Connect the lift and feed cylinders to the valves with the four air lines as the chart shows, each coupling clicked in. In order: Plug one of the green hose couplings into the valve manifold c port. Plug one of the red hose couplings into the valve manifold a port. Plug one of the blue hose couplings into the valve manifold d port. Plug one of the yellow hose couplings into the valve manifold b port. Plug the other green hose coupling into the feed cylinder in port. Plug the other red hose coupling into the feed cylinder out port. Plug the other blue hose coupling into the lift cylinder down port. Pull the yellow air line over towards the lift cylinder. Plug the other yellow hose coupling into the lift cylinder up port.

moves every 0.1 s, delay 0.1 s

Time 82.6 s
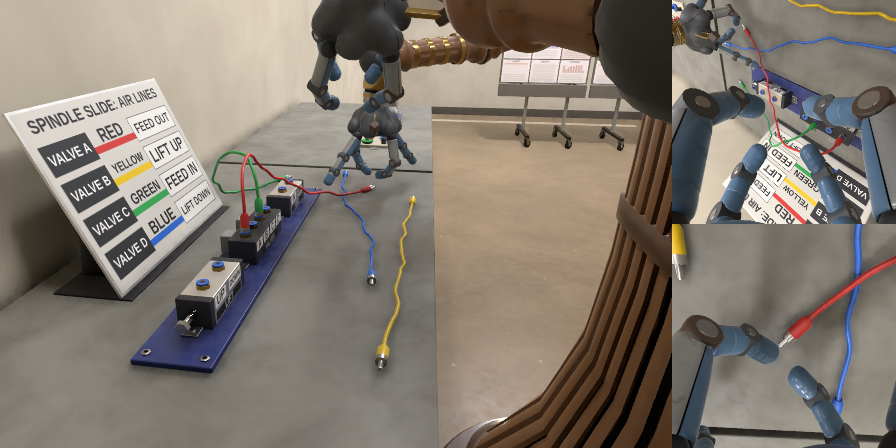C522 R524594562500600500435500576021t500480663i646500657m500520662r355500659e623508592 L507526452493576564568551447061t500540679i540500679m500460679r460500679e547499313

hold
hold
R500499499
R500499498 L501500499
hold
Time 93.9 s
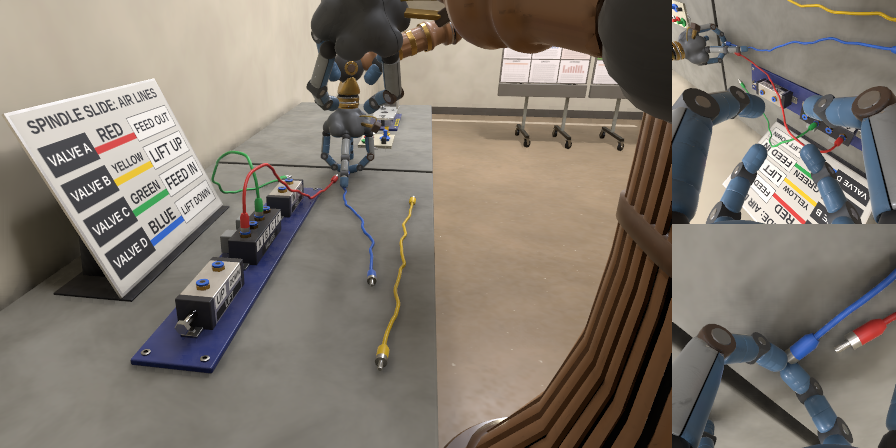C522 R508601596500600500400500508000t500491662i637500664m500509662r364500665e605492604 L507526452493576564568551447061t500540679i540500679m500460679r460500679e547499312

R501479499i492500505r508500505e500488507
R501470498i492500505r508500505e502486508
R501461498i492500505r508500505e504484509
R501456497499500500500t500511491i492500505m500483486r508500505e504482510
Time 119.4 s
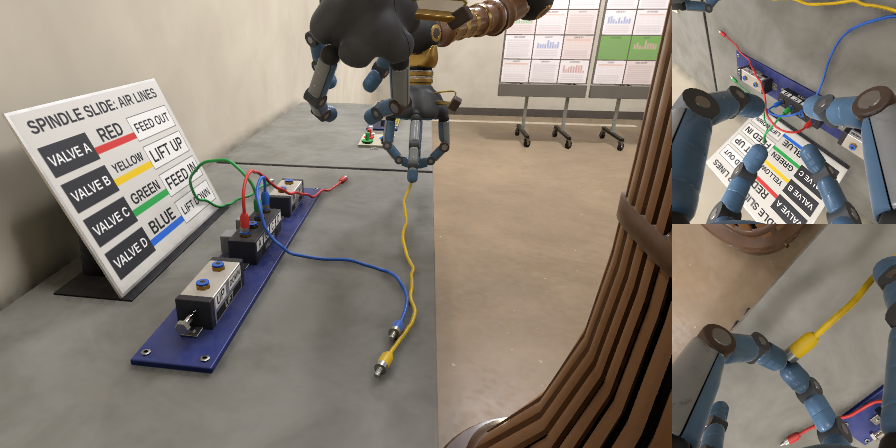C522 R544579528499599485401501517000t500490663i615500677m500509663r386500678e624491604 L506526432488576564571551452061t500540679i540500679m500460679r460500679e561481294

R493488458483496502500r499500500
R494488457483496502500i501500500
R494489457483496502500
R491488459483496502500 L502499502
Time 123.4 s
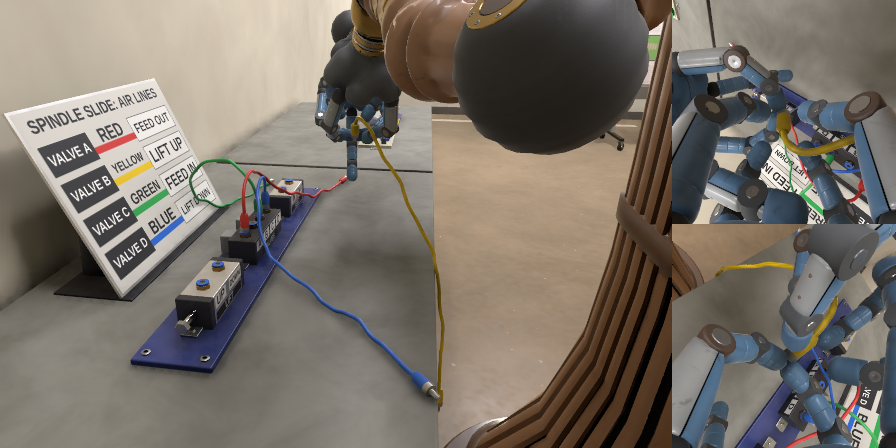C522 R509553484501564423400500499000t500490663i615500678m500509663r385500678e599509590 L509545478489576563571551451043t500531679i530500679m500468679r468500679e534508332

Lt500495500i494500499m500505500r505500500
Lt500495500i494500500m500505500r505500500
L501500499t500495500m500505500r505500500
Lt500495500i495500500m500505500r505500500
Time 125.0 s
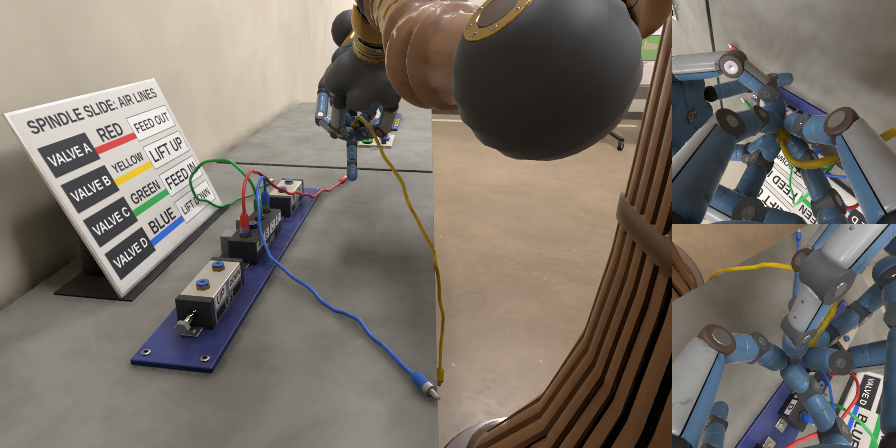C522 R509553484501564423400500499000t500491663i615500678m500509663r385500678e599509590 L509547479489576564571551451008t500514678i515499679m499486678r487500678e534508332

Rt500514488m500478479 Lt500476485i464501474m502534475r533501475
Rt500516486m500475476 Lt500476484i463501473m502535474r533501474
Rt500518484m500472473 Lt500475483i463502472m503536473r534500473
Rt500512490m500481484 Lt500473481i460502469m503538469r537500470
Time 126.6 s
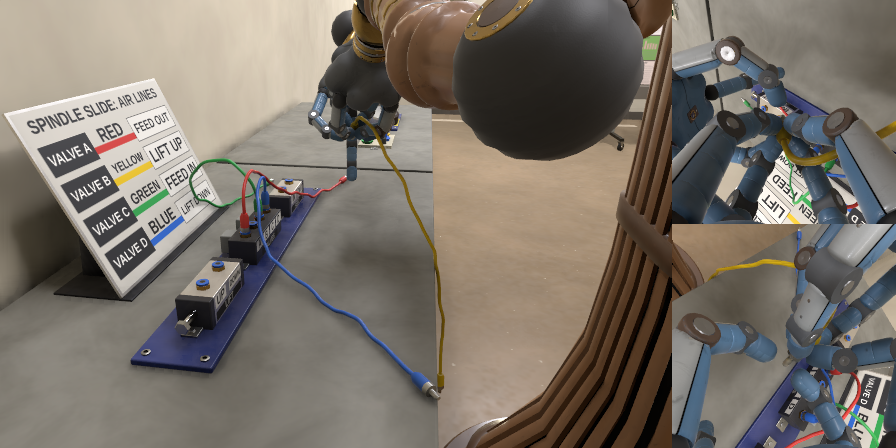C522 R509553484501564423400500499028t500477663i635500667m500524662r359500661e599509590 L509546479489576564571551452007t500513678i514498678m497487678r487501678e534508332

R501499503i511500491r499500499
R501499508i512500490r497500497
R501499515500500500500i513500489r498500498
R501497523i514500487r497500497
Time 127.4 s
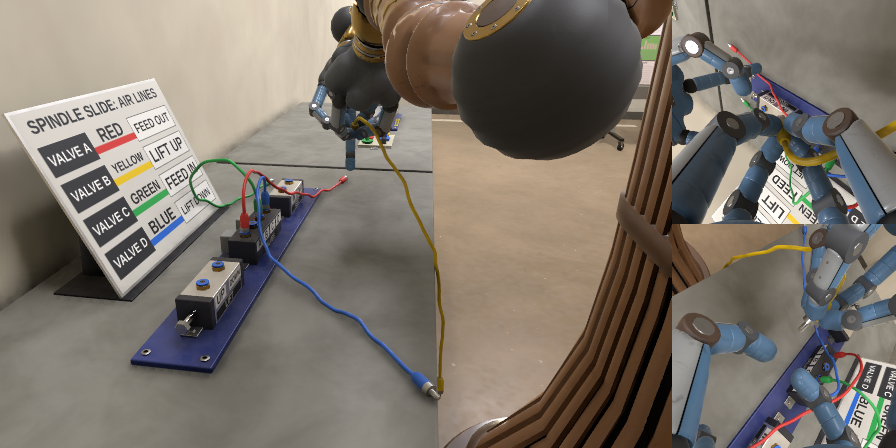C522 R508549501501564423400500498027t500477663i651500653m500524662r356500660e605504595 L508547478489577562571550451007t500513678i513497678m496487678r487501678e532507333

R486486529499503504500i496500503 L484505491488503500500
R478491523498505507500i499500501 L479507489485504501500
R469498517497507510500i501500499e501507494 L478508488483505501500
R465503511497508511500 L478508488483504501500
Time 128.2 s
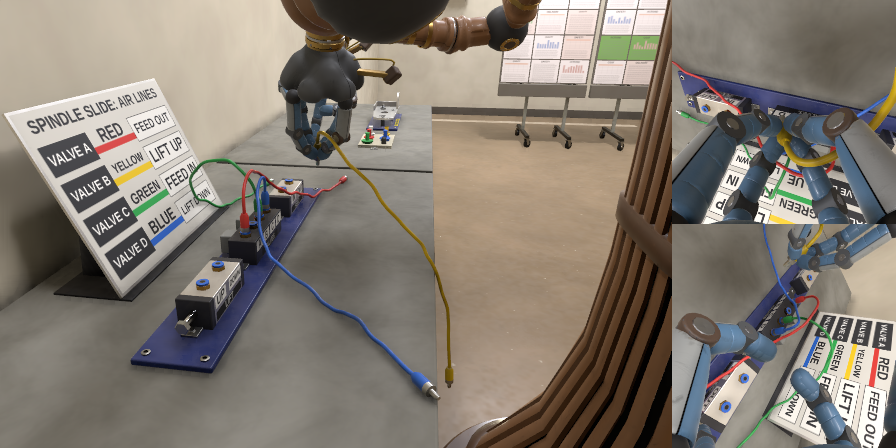C522 R486546517475556421404478515027t500477663i644500659m500524662r356500660e607509590 L490555468492597524563523426007t500513678i513497678m496487678r487502678e505486349

L478507489484504501500
R500500498 L476507492487503500500
L473506496491502500500
R501499498 L470505499e490489517
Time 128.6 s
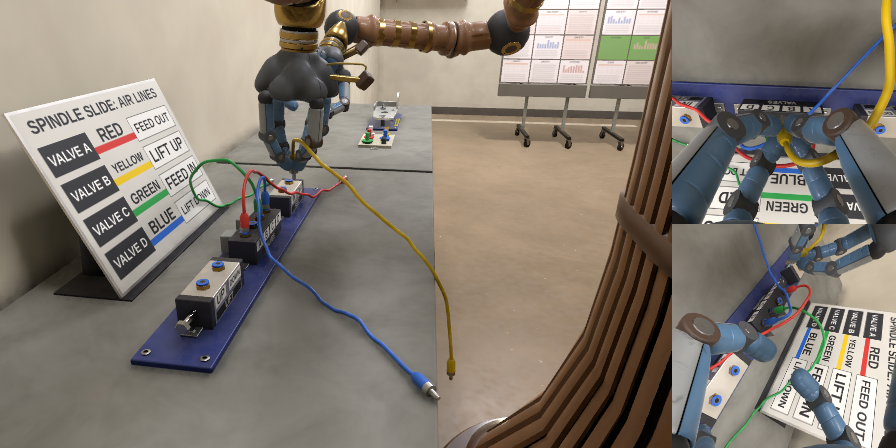C522 R483546517472555421405476517027t500477663i644500659m500524662r356500660e607510589 L480558464493600503559507420007t500513678i513497678m496487678r486502678e497480359

L469504502
L468504503500500501500
L469505503
L473507503
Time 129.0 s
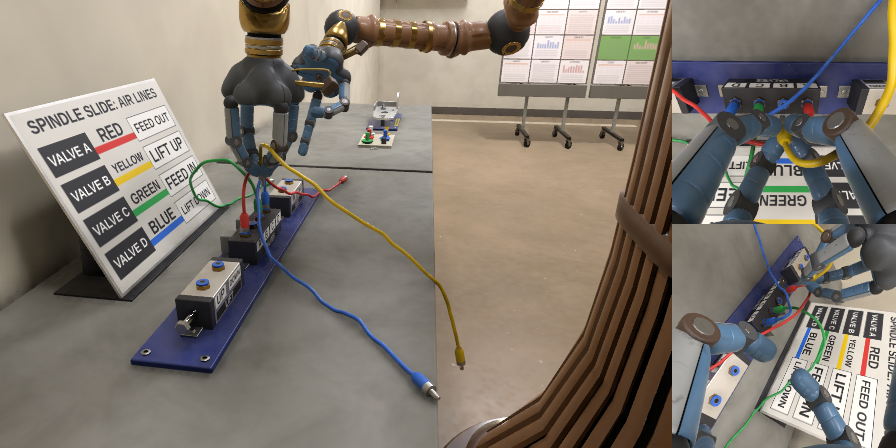C522 R483546517472555421405476517027t500477663i644500659m500524662r356500660e607510589 L465561465493600501559505419007t500513678i513497678m495487678r486502678e495477364

L482512502
L491516500e500504508
L497520499e501506506
L502520498
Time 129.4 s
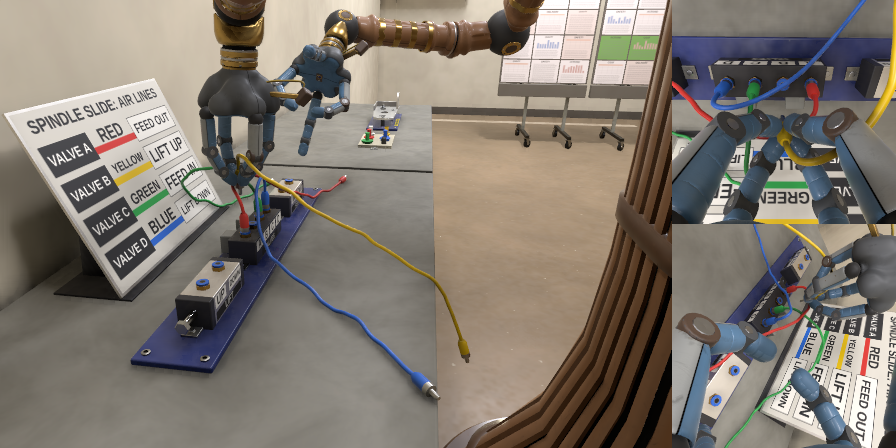C522 R483546517472555421405476518027t500477663i644500659m500524662r356500660e607510589 L458566466493600501559505419007t500513678i513497678m495487677r486502678e494478367

L508516497
L514510496
L519505496
L521502495
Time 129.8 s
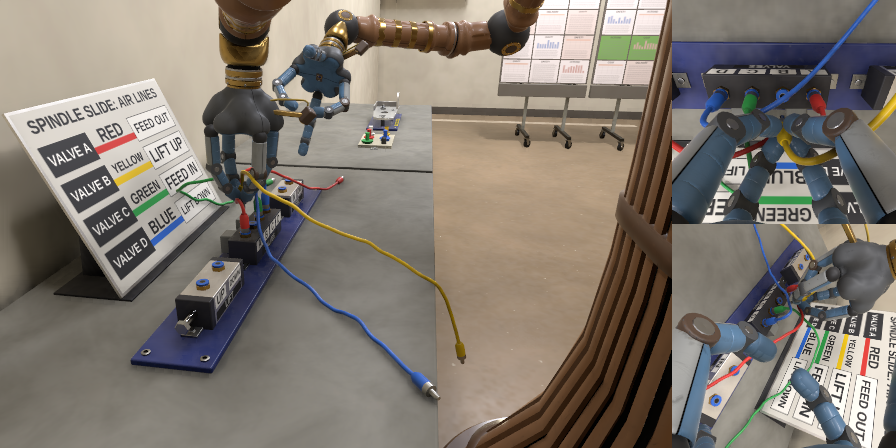C522 R483546517472555421405476517027t500477663i644500659m500524662r356500660e607510589 L460572466492600501559506419007t500513678i513496678m495487678r486501678e496482367

L517501496
L509500497
L498499499
L492498500
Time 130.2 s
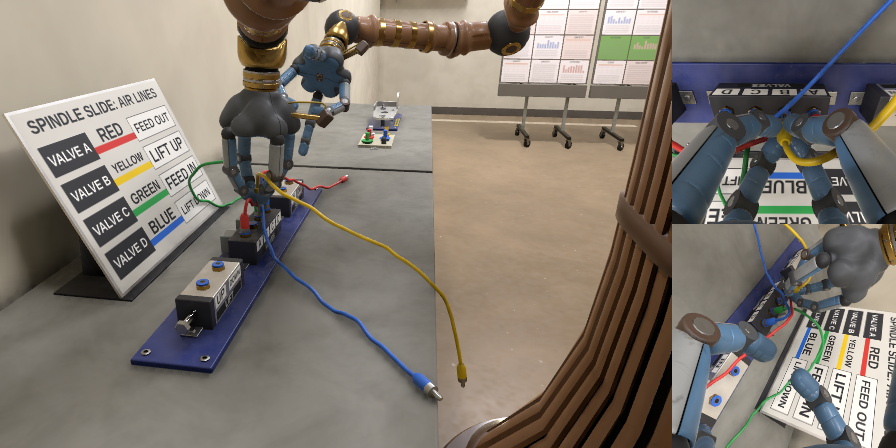C522 R484546517472555421405476517027t500477663i644500659m500524662r356500660e607510589 L466573465492600501558506419007t500513678i513496678m495487678r486501678e497483365

L491498500
L494498500
L498499499e497496504
hold
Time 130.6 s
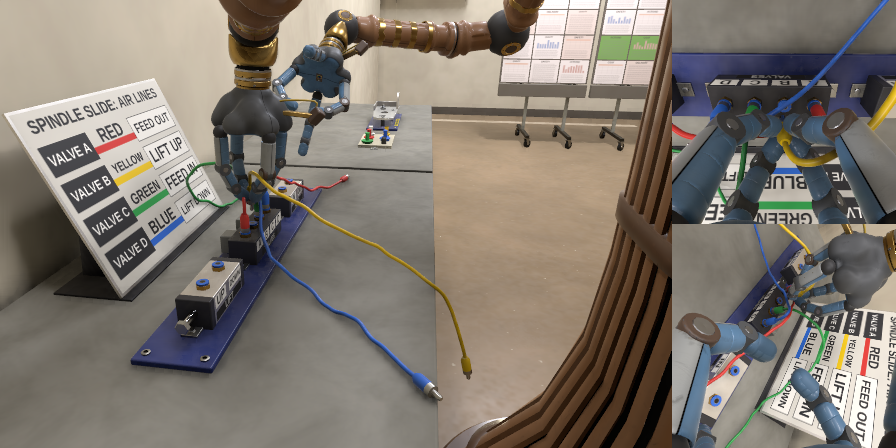C522 R483546517472555421405476517027t500477663i644500659m500524662r356500660e607510589 L463572466492600501559505419007t500513678i513496678m495487678r486502678e496482366

hold
L501500498
hold
hold
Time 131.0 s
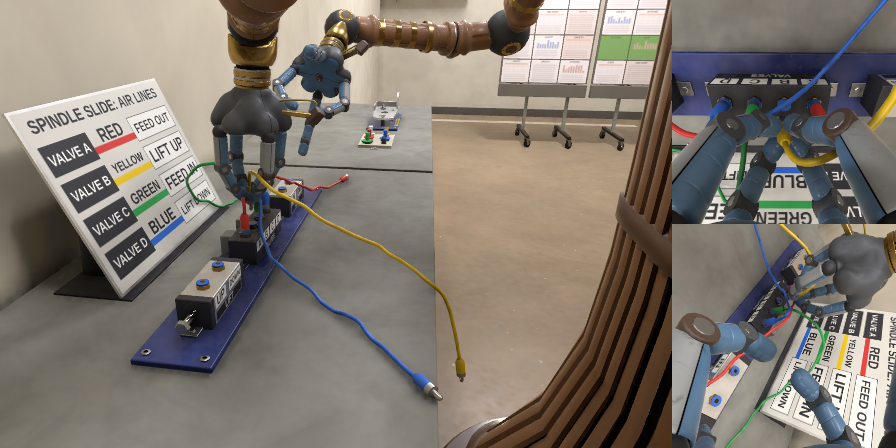C522 R484546517472555421405476517027t500477663i644500659m500524662r356500660e607510589 L463572466492600501559506419007t500513678i513496678m495487678r486501678e496482366

R501499498
hold
R501499498
hold
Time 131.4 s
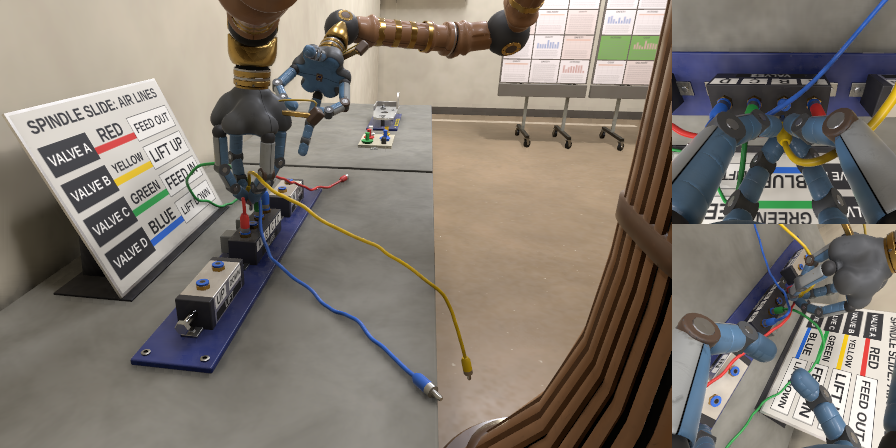C522 R484546517472555421405476517027t500477663i644500659m500524662r356500660e607510589 L463572466492600501559506419007t500513678i513496678m495487678r486501678e496482366

hold
hold
hold
hold
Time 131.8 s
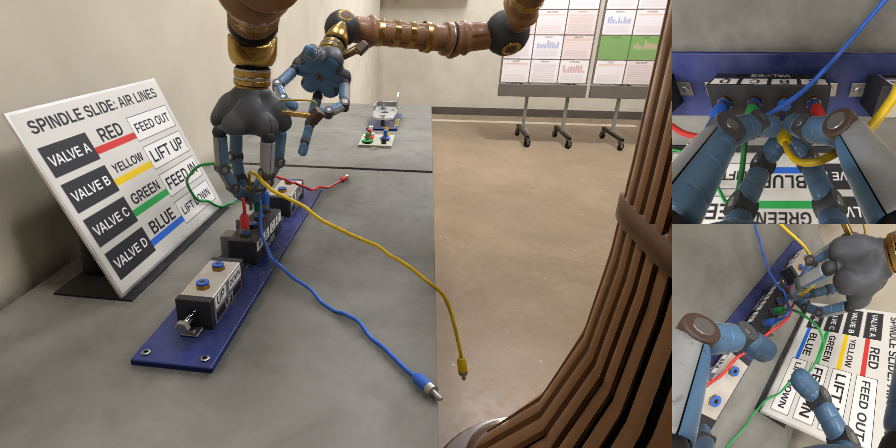C522 R483546517472555421405476517027t500477663i644500659m500524662r356500660e607510589 L463572466492600501559506419007t500513678i513496678m495487678r486502678e496482366

hold
hold
hold
hold
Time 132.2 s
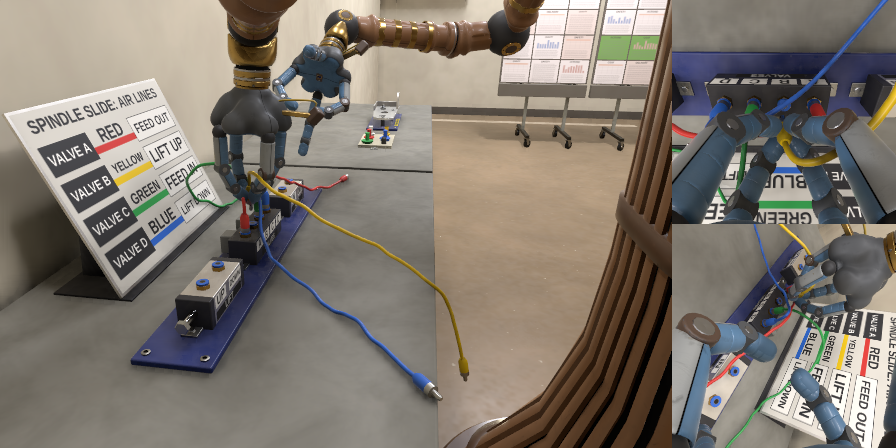C522 R483546517472555421405476517027t500477663i644500659m500524662r356500660e607510589 L463572466492600501559506419007t500513678i513496678m495487678r486502678e496482366

hold
hold
hold
hold
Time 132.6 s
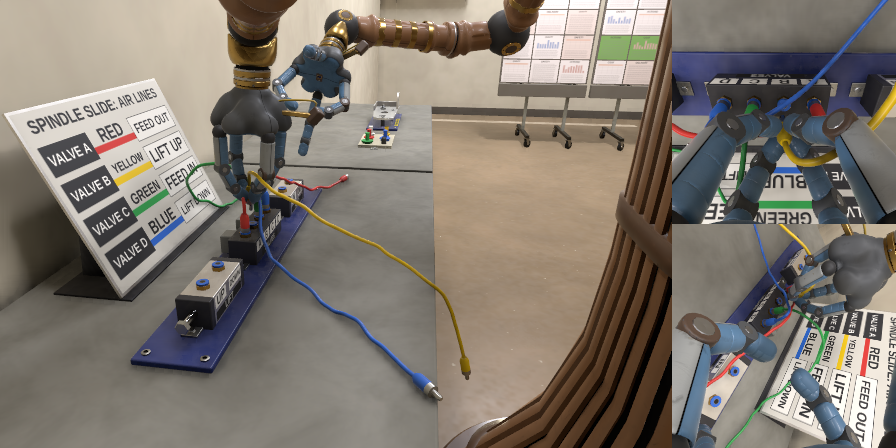C522 R483546517472555421405476517027t500477663i644500659m500524662r356500660e607510589 L463572466492600501559506419007t500513678i513496678m495487678r486502678e496482366

hold
hold
hold
hold
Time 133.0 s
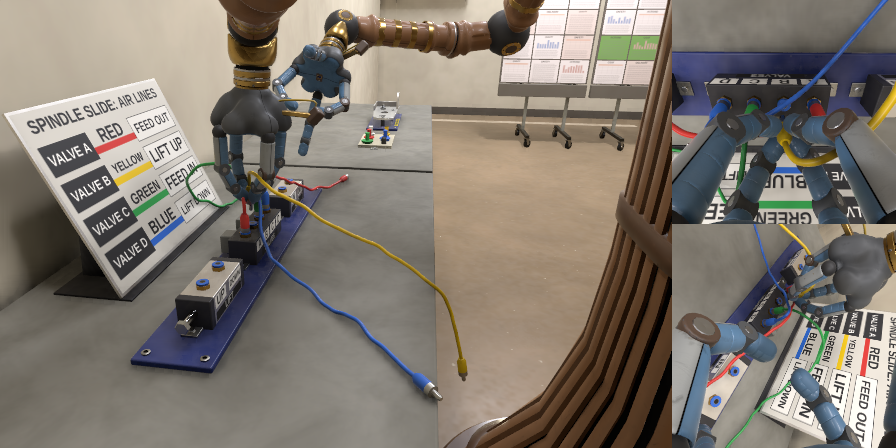C522 R483546517472555421405476517027t500477663i644500659m500524662r356500660e607510589 L463572466492600501559506419007t500513678i513496678m495487678r486502678e496482366

hold
hold
hold
hold
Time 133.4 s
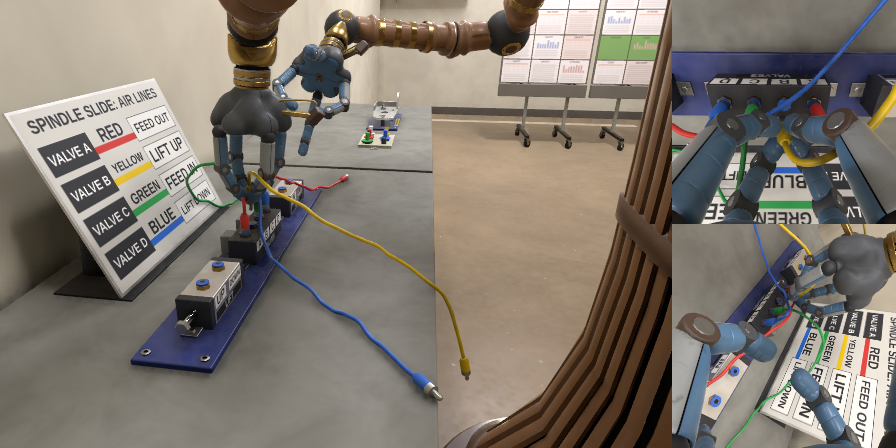C522 R483546517472555421405476517027t500477663i644500659m500524662r356500660e607510589 L463572466492600501559506419007t500513678i513496678m495487678r486502678e496482366

hold
hold
hold
hold
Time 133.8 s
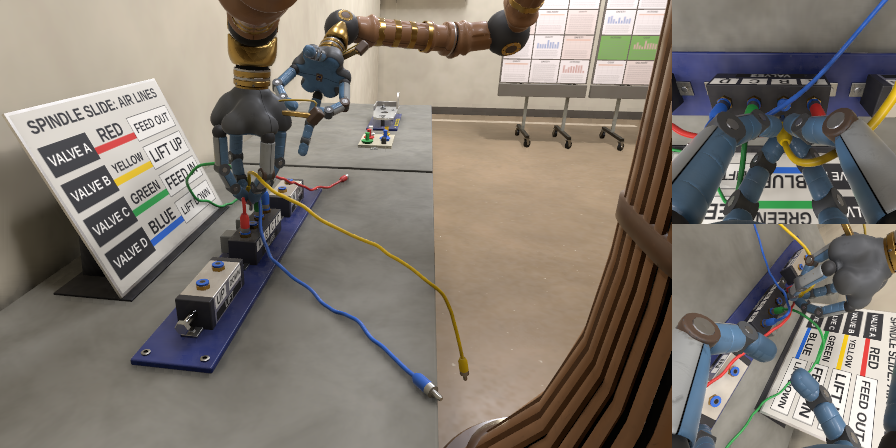C522 R483546517472555421405476517027t500477663i644500659m500524662r356500660e607510589 L463572466492600501559506419007t500513678i513496678m495487678r486502678e496482366

hold
L501502499499500500500
L501504499497500499500
L501507499496500499500
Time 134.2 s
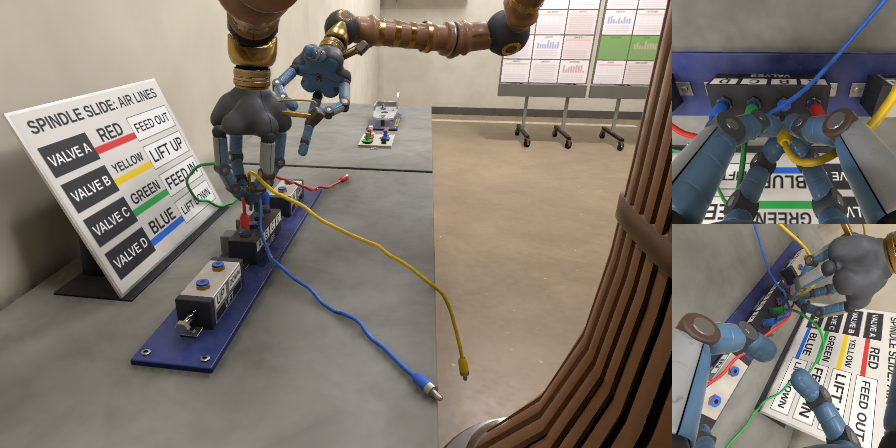C522 R484546517472555421405476517027t500477663i644500659m500524662r356500660e607510589 L463572466492600501559505419007t500513678i513496678m495487678r486502678e496482367

L500509500496500499500
L501510499496500499500
L501509498
L501510498499500500500
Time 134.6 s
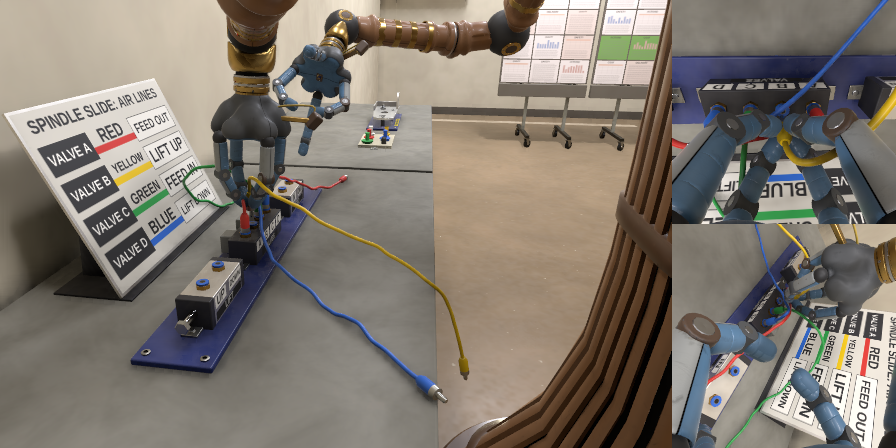C522 R484546517472555421405476518027t500477663i644500659m500524662r356500660e607510589 L463576466494600495559499419007t500513678i513496678m495487678r486501678e495482372

L501510498
L501509498
L501508498
hold
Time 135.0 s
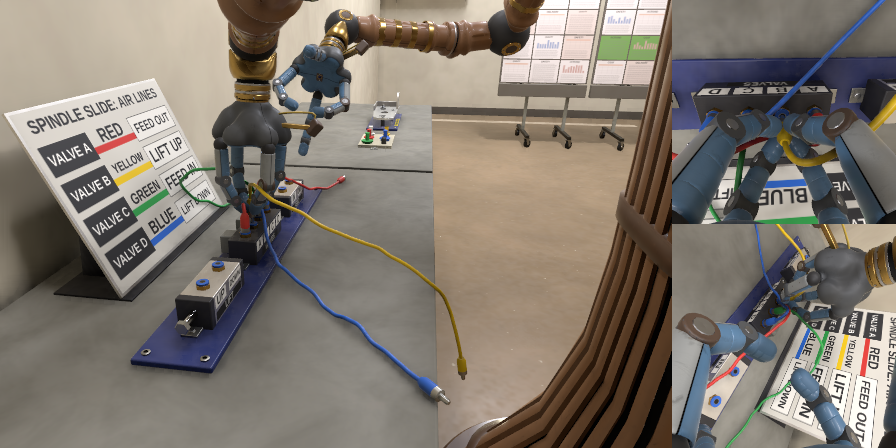C522 R484546517472555421405476517027t500477663i644500659m500524662r356500660e607510589 L463578466494600494558499419007t500513678i513496678m495487677r486501678e496483373

hold
hold
hold
L501508498
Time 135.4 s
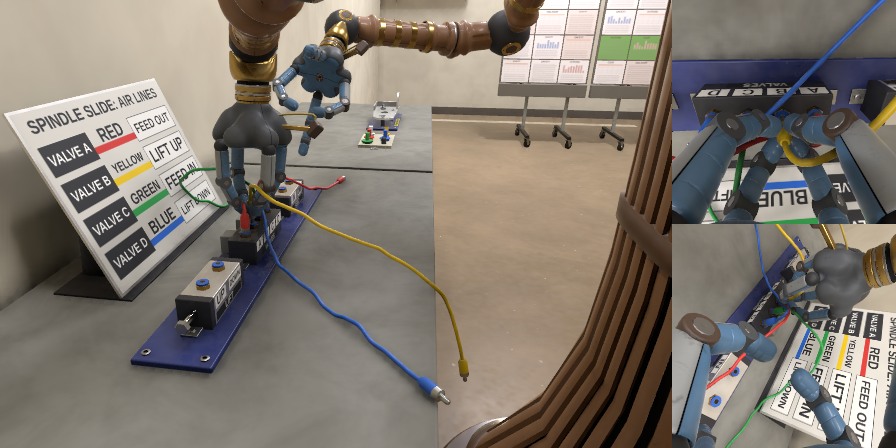C522 R484546517472555421405476517027t500477663i644500659m500524662r356500660e607510589 L463579466494600494558498419007t500513678i513496678m495487677r486501678e496484373

L501512498
L501515498
L501515498
L501514498
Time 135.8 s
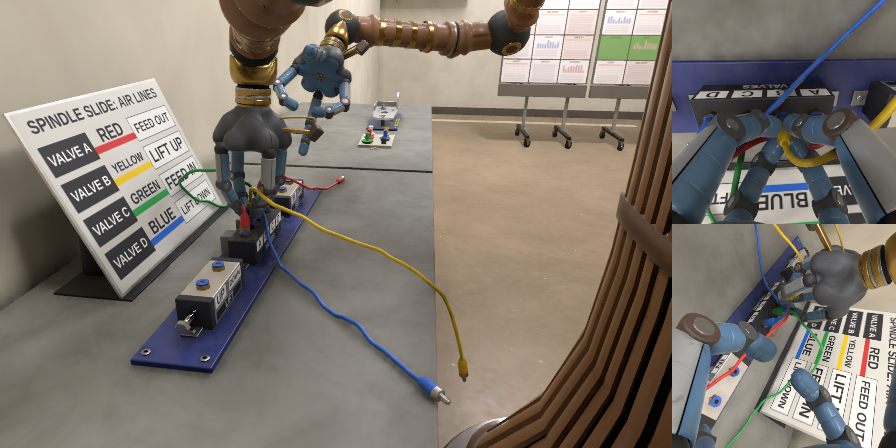C522 R484546517471555421405475517027t500477663i644500659m500524662r356500660e607510589 L463581466494600493559499419007t500513678i512496677m495487677r486502678e496485374

hold
hold
L500512498
L499511498
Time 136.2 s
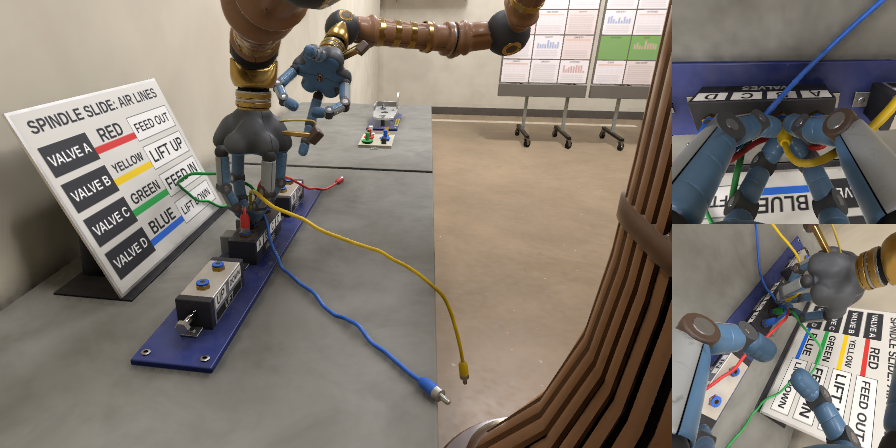C522 R484546517472555421405476517027t500477663i644500659m500524662r356500660e606511589 L463582466494600493559498419007t500513678i512496677m495487677r486502678e496485374

L499511498
hold
hold
hold
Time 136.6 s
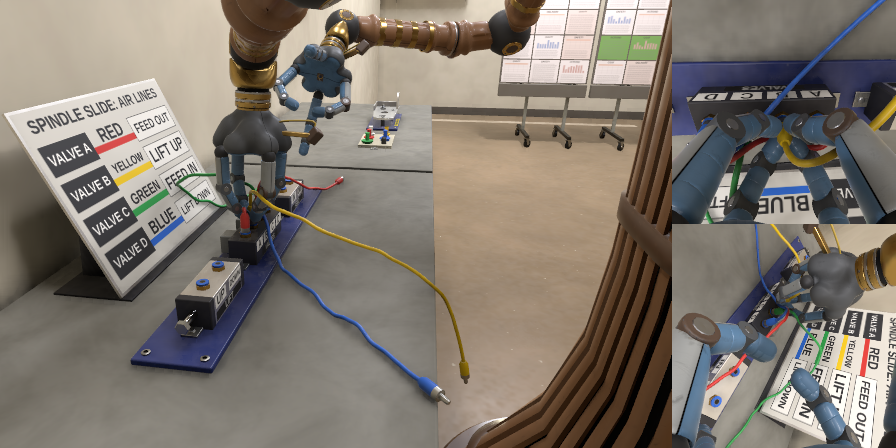C522 R484546517471555421405475517027t500477663i644500659m500524662r356500660e606510589 L463582466494600493558498419007t500513678i512496677m495487677r486502678e496485374

L500508498
L500505498e499499501
L500502498
L501499498
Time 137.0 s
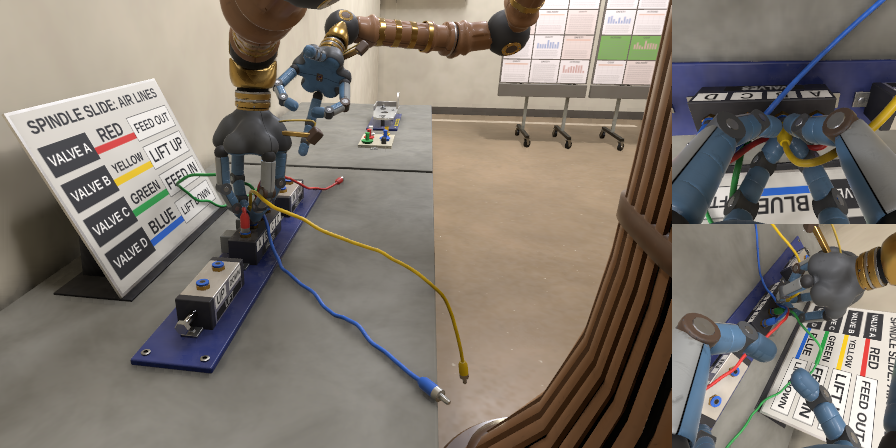C522 R484546517472555421405476517027t500477663i644500659m500524662r356500660e606511589 L463582466494600493558498419007t500513678i512496677m495487677r486502678e496485374

hold
L501499498
hold
R501499498
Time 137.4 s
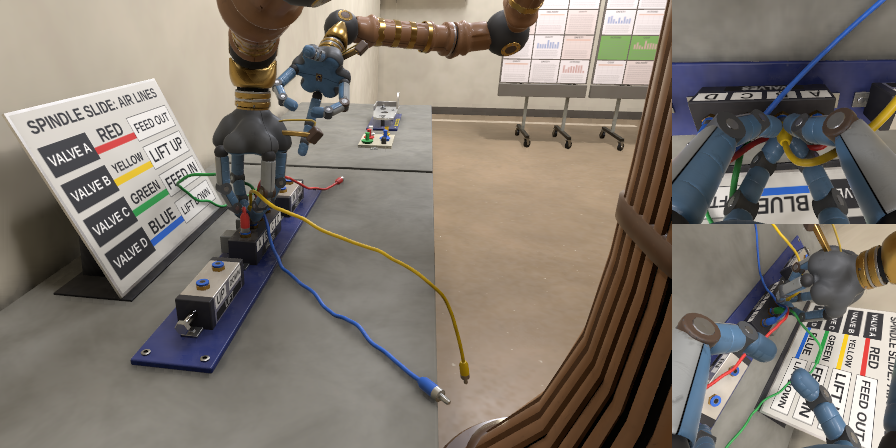C522 R483546517472555421405476518027t500477663i644500659m500524662r356500660e607511590 L463581466494600493559498419007t500513678i512496677m495487677r486502678e496484373

hold
hold
L500500498t500471478i460504466m504540466r541498465
L500501498t500487489i478504482m504523482r523498481
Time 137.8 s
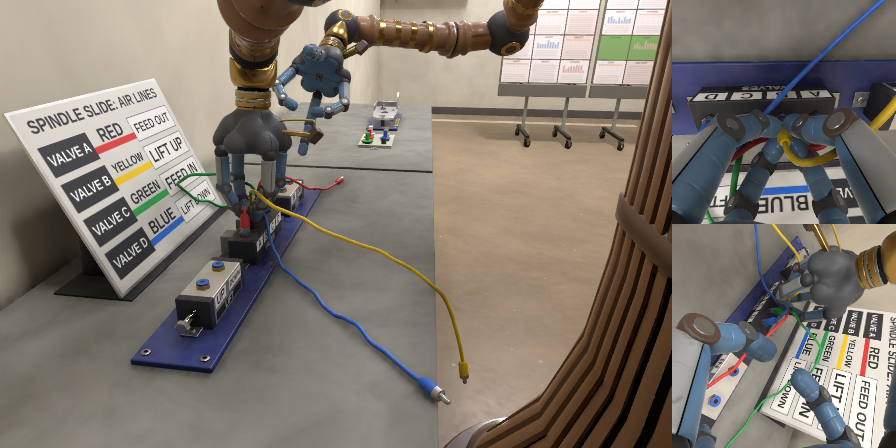C522 R483546517472555421405476517027t500477663i644500659m500524662r356500660e607511589 L463581466494600494558498419007t500513678i512496677m495487677r486502678e496484373

Lt500513499i508504497m504492497r493498496
Lt500520501i526504502m504474502r475498501
Lt500527502i529503503m504470503r472498503
Lt500524502i529502503m505468505r469501505
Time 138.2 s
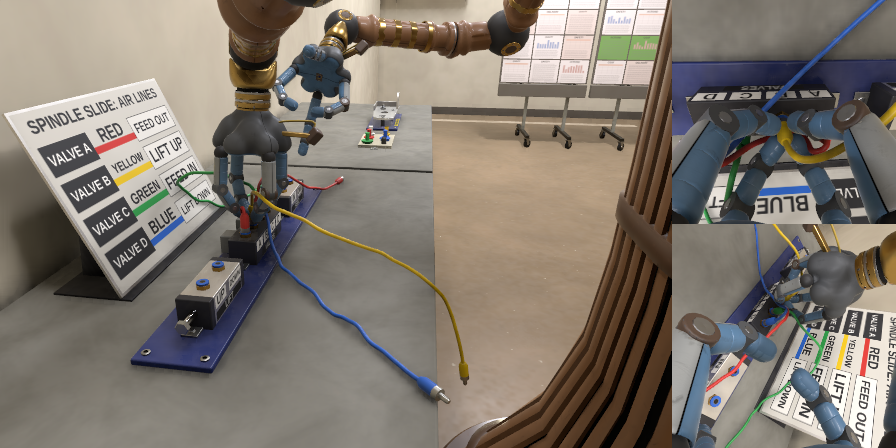C522 R483546517472555421405476517027t500477663i644500659m500524662r356500660e607511589 L463581466494600494559498419027t500527677i525500676m495481673r480496673e496484373

L501497500t500517500i520501501m509469506r470506506
L500492500t500510501i513500501m512468508r469510508
L500482500t500504501m515468509r468514509
L500472500t500500501i502499501m519467509r467517510
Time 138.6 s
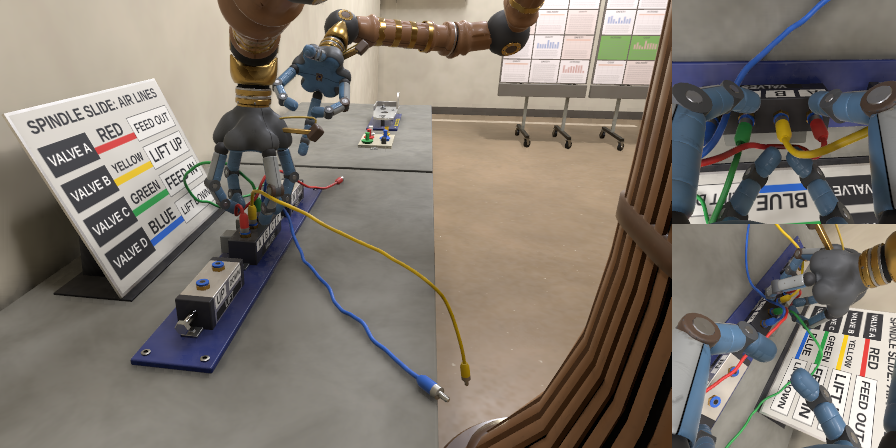C522 R483546517472555421405476517027t500477663i644500659m500524662r356500660e607511589 L463580466494600494559498419057t500548678i548501678m489471672r471489672e496484373

L500462498t500497500i499498500m509485502r480510504e492482497
L501456498t500496500i496498500m502500501r500503501e491478497
L501452499t500495500i495498500m495515499r516496498e491477498
L500451500t500495500i493499500m492519498r519494498e491477499
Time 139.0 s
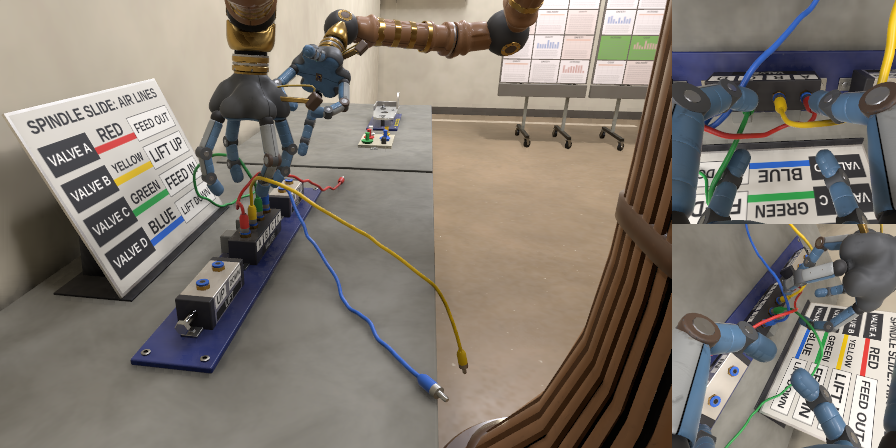C522 R483546517472555421405476517027t500477663i644500659m500524662r356500660e607510589 L463565466493600494559499419087t500546679i548500679m508440681r440506681e493477370

L500455500t500495500i494500500m494516498r514495498
L501462500i495501500r507498499
L501473499m499504499
L501483498
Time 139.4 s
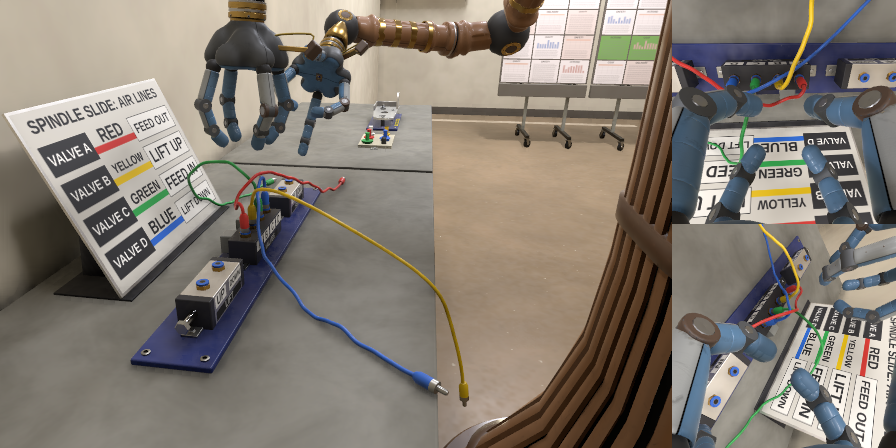C522 R483546517472555421405476517027t500477663i644500659m500524662r356500660e607510589 L463546466493600494559499419062t500540679i541500679m501459679r459500679e490468368

L501492499
L501497499
hold
hold
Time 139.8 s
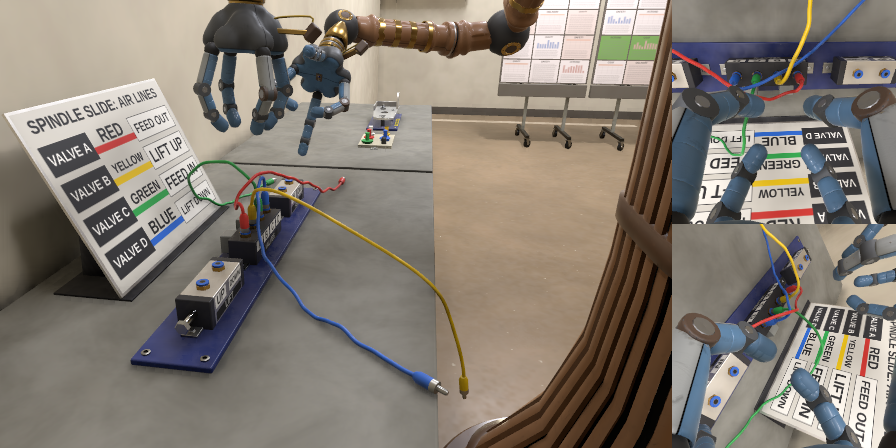C522 R483546517472555421405476517027t500477663i644500659m500524662r356500660e607510589 L463541466494600494559498419060t500540679i540500679m500460679r460500679e489466368

hold
hold
hold
hold
